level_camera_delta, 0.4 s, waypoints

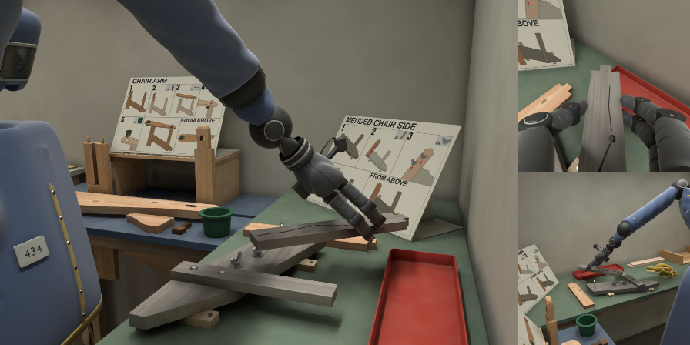R 196 269 804, 67 72 16, 26 -2 -96, 51, tips 0 -37 176, 15 36 178, -15 37 178. Base. Camera 1175, 0 21 98, 100 1 0

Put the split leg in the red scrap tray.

R542504451501446499485t500525492i500481495m500480495 B500500500
